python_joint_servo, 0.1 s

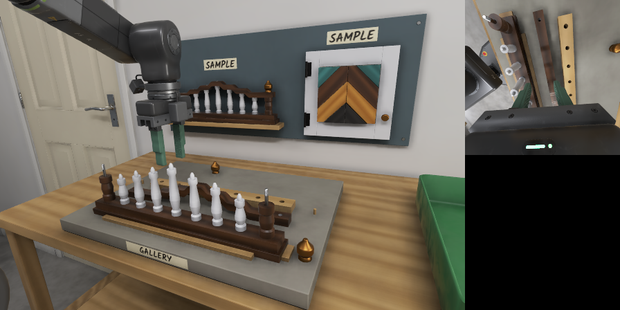R joints 14 17 93 0 70 -75, 434 -158 155, 0 1 -100, 87 -49 0, 46. Torso joints 384. Camera -130 -328 327, 95 7 -30, 5 -100 -5
arm.servo_j([0.240, 0.302, 1.620, 0.005, 1.221, -1.301])
arm.gripper.move(0.046)
torso.move(0.384)

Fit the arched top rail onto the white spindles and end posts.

arm.servo_j([0.328, 0.363, 1.604, -0.003, 1.173, -1.482])
